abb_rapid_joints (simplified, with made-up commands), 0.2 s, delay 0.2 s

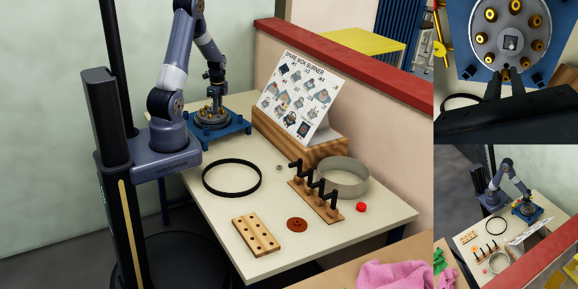R joints -32 36 104 -1 41 93, 383 202 149, -1 -2 -100, 86 50 -2, 19. Torso joints 583. Base. Camera -369 -1248 965, 39 76 -53, 88 -47 -2
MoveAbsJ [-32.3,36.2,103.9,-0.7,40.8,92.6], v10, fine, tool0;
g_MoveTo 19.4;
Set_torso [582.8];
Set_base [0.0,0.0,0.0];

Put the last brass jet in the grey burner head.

MoveAbsJ [-32.3,37.6,104.2,-0.5,38.5,92.3], v30, fine, tool0;
g_MoveTo 0.4;
Set_base [0.1,0.0,0.0];
